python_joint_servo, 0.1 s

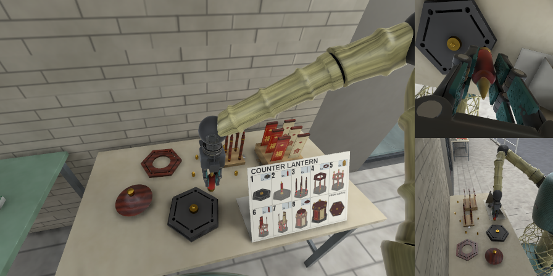R joints 124 27 49 126 -76 -55 -102, 561 -43 198, 1 0 -100, 10 -100 0, 26. Torso joints 681. Base. Head -3 40. Camera 135 -5 759, 76 -4 -65, -5 -100 0
arm.servo_j([2.165, 0.477, 0.863, 2.199, -1.334, -0.961, -1.778])
arm.gripper.move(0.026)
torso.move(0.681)
base.move(0.000, 0.000, 0.000)
head.move(-0.052, 0.703)

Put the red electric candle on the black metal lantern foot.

arm.servo_j([2.136, 0.418, 0.912, 2.198, -1.332, -0.964, -1.945])
arm.gripper.move(0.000)
